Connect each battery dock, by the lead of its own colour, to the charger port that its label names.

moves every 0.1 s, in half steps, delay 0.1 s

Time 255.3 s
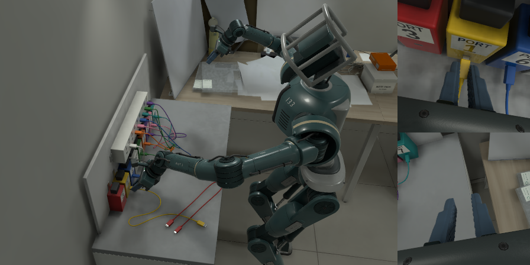C541 R518736649443582508513500599022e612726667 L442789492439579506512501599012e530716446

L480502503e492500517
L476502503
L472500502
L472500504
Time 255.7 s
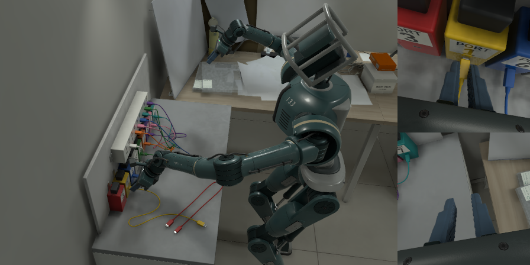C541 R518736649443582508513500599022e612726667 L441789492440580506512501599012e529716448

hold
L474500503
hold
hold
L488500502
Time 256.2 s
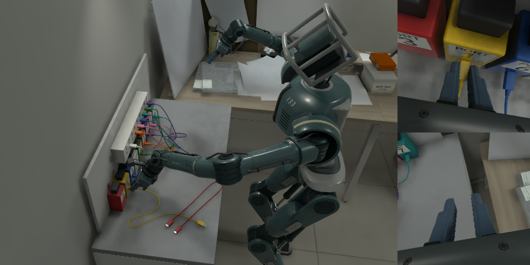C541 R518736649443582508513500599022e612726667 L441789492441581506512501599012e529716449

L498500500501500508500
L500500500
L500498500500500502510
L498498500500500500507
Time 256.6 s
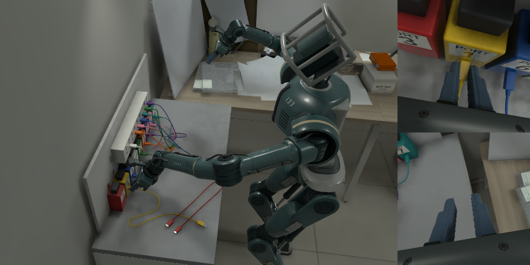C541 R518736649443582508514500599022e612726667 L441789492439579506512501599012e529716448

hold
L500502500
hold
hold
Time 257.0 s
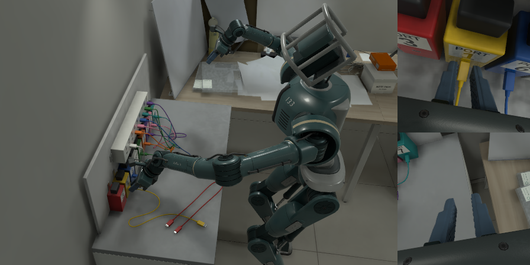C541 R518736649443582508513500599022e612726667 L440789492439579506512501599019e529716448

hold
hold
L512488498500500500505
L524474495500498500500
L542462482500494502500
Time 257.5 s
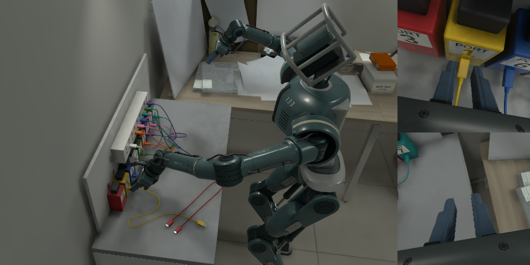C541 R518736649443582508513500599022e612726667 L443786492439579506511501599024e530714445

L555462473500490500500e526468450
L556474464500480498500e525470458
L549488459500468498500
L545498458500464498500
